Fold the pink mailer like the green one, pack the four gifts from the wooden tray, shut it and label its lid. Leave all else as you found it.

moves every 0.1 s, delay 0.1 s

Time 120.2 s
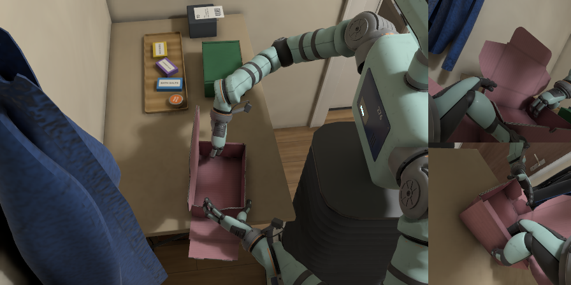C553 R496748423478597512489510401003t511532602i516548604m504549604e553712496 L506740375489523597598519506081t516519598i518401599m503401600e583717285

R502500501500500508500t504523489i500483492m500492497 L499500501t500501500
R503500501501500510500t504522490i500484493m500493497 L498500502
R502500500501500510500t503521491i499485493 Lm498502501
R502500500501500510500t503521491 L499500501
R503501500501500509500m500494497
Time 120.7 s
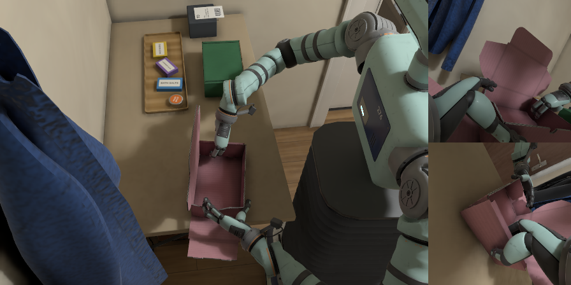C553 R496748423464592513487509401004t512531603i518547604m504548604e558716497 L505740375490523597598519506081t516520598i518401599m503402600e582717285

R502500500501499506500t503521491i499487494
R501500500
hold
Lm497501501
Rt503518492i500489496m500495498
Rt502514494i500492496m500497498
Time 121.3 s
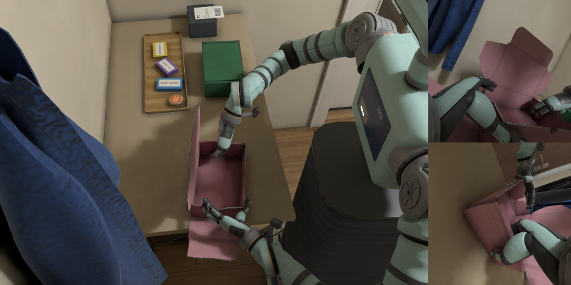C553 R497748424457589514487509401004t512531603i517547604m504548604e560717498 L505740375489523597598519506081t516520598i518401599m504402600e582717285

Rt502512496i500493498m499498499
Rt501510497i499494498
Rt501508497i499495498
Rt501508497m500498499 Lm497501500
Rt501507497
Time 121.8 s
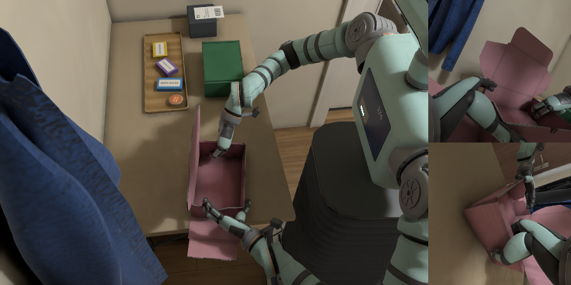C553 R497748423457589514487509401005t512530603i517548604m503549604e560717497 L505740375489523597598519506081t516520598i518401599m504402601e582717285

Rt501507498i500496499m501499500
hold
Rt501507498i500497499
Ri500496499m500498499
hold
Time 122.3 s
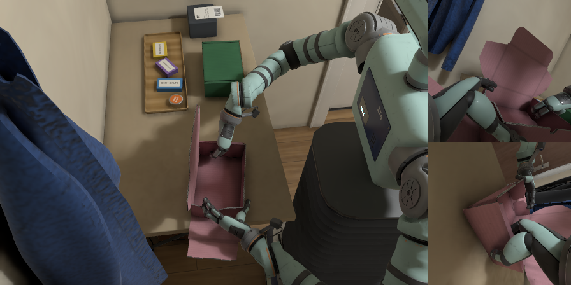C553 R497748423457589514487509401006t511530603i517548604m504549604e560717497 L505740375489523597598519506081t516520598i518401599m504401600e582717285

L500499501
L499498501m496501500
hold
Lm497501500
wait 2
L500498501m498501500
L500497501
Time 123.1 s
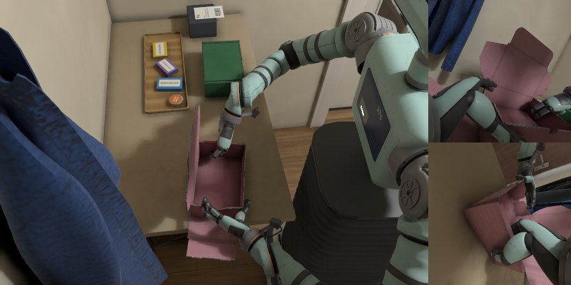C553 R497748423457589514487509401006t511530603i517548605m504549604e560717497 L504739375490523597598518506081t516520598i518401599m503401600e582717285

hold
Lm499501500
hold
hold
L500498501m500501501
L500497501
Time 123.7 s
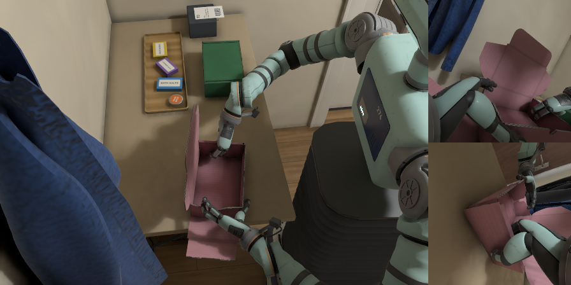C553 R497748423457589514487509401006t511530603i517548605m504549604e560717498 L504739375490522597598518506081t515520598i518401599m502401600e582716285

hold
hold
Lt499500501m501500500
Lt498500501m501499500
Lt497500501
hold
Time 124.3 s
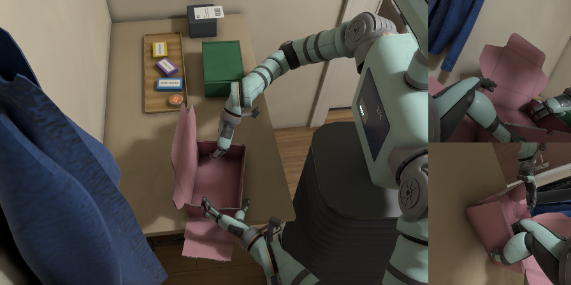C553 R497748423457589514487509401006t511530603i517548605m504549604e560717497 L504739375490522597598518506081t514520599i518401599m503402601e582717285

L502498501t498499500
L503498500
L502498500
hold
Lt501500500
hold
Rt503512496i500492497m500497499
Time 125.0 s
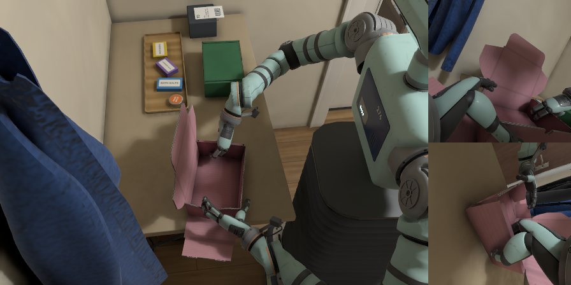C553 R497748423457589514487509401005t512530603i517548605m504549604e560717497 L505738375490522597598518506081t513519599i518401599m503401601e582717285

Rt504519492i499487494m500494498
R501500501500500502500t504522490i499485493m500494497
R502500501501500506500m500494497
R502500500501500508500i501486494
Rt504521491
R501500500500500502500
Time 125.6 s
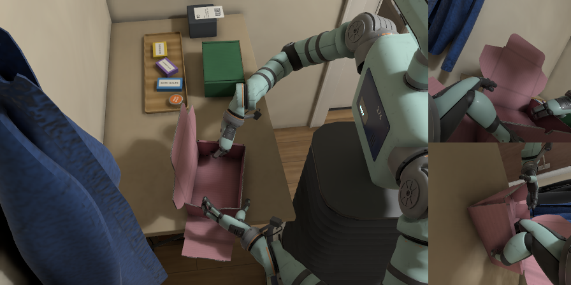C553 R497748423450585514486509401004t512531603i517548604m504548604e563719498 L505738375490522597598518506081t513519599i518401599m503401601e582717285

hold
hold
R501501501501500504500
R502502501501500507500
hold
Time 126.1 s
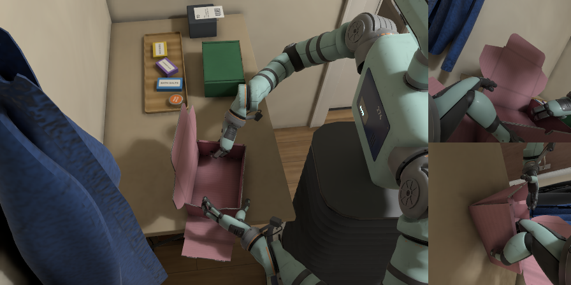C553 R497748423445582515486508401004t512531603i518548604m504548604e565720498 L505738375490522597598518506081t513519599i518401599m503401601e582717285

hold
Ri499485493
hold
R501501501500500501500
R501502501501500504500
R502503501501500507500e511510496
R502503501501500505500i497484493
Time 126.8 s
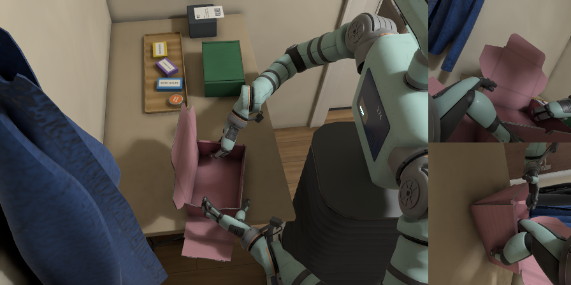C553 R497748423441579515485508401004t512531603i520547604m504548604e568722497 L505738375490522597598518506081t513519599i518401599m503401601e582717285

hold
R501502501
hold
R501502501501500501500
R501502501501500504500
R501503501501500507500
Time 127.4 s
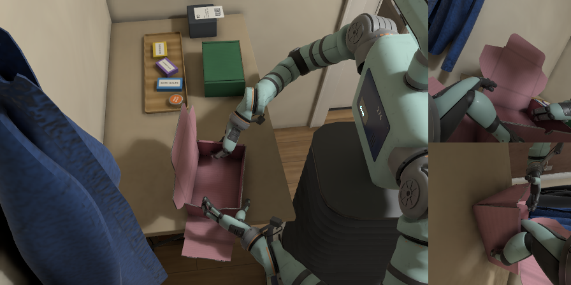C553 R497748423437576516485508402004t511531603i518547604m504548604e569724497 L505738375490522597598518506081t513519599i518401599m503401601e582717285

hold
hold
hold
R500503501501500503500
R500504501501500504500
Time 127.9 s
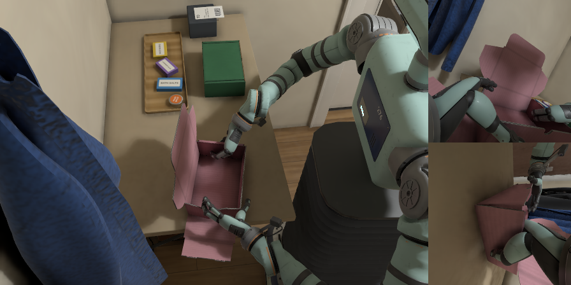C553 R497749423433572516484508402004t511531603i518547604m504548604e572725496 L505738375490522597598518506081t513519599i518401599m503401601e582717285

R499504502501500503500
R499504502t505522490i499486493
hold
hold
R500503501i496484492m500495498 L502491500
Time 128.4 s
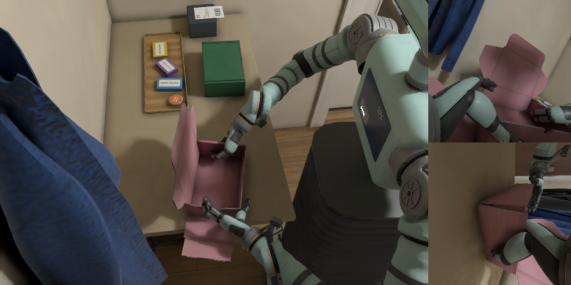C553 R497748423431570517484508402004t512530603i521546604m504547604e572725496 L505738375490522597598518507081t513519599i518401599m503401601e582717285

R501501501 L503483498
R502500500500500500500 L501482494
R502499500 L498483490
R504498501500496501500 L498483488
R506499502501492501500t504523490i497485493 L498485488498500500500
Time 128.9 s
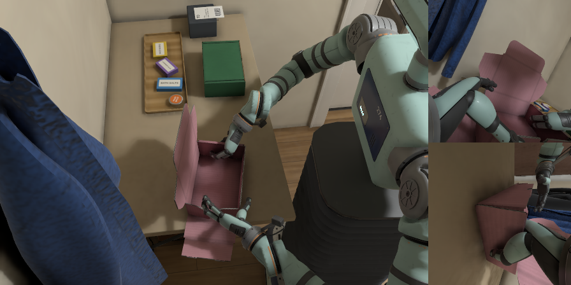C553 R497748423431571516484508402004t512530604i520546604m504547604e572725497 L504731372490523597598517506081t513519599i518401599m503401601e584713281

R506499504501491500500 L500489487489500498500
R505499505500491500500 L501494486479499495500
R503501504 L501497486475499494500
R501502503499498501500 L501498485474499494500
R500502502 L501498485473499493500
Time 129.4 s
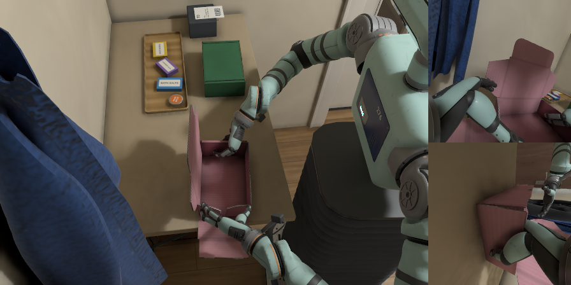C553 R499748424429570508497508400004t512531604i519547604m504547604e571720503 L504728363492552585599512503081t513519599i518401599m503401601e585707277

L500498486473499493500
L499498486473499493500
L500498487475499494500
L500498492484500497500
L501499498494500499500
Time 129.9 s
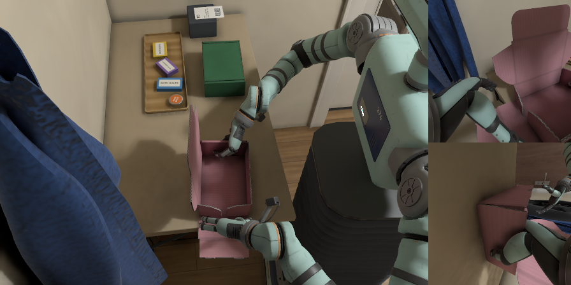C553 R499748424429570507497507400004t512531604i519547604m504547604e571720503 L504729354498585552600501502081t513519599i518401599m503401601e574696274

hold
hold
hold
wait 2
L500498502
hold
